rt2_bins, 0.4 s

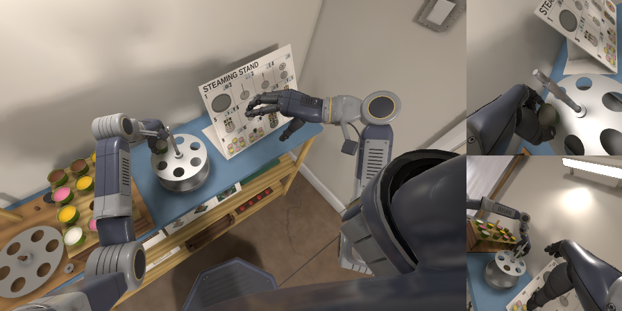R 410 -231 313, 35 45 -82, 50 65 57, 96, tips 15 -12 123, 21 106 124, 4 106 125, -13 107 122, -28 104 102. L 591 62 134, -1 1 -100, -89 46 2, 29, tips 15 -15 124, 15 -76 125, 6 -44 69, -10 -41 61, -22 -40 56. Base. Camera 99 -25 734, 51 -19 -84, -34 -94 0

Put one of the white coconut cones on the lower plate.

0 128 128 128 128 128 128 0 128 128 128 128 128 128 128 128 128 128 128 128 128 128 128 128 128 130 128 128 128 156 128 134 128 128 123 128 128 128 128 128 128 128 128 128 128 128 128 128
